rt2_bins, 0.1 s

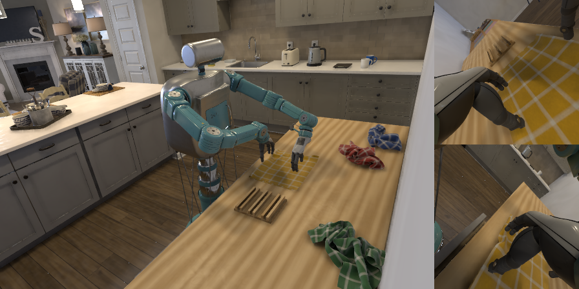R 389 40 904, 0 0 -100, 0 100 0, 80, tips 15 -1 125, 21 94 125, 4 94 125. L 571 19 905, 2 2 -100, -1 100 2, 80, tips 15 1 124, 21 -94 125, 5 -94 125. Base. Camera 985 -1141 1616, -56 71 -43, 81 57 -11

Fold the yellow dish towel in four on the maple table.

0 127 128 128 128 128 127 43 128 128 128 128 128 128 128 128 128 127 129 128 127 130 124 42 128 128 128 128 128 128 128 128 128 128 128 128
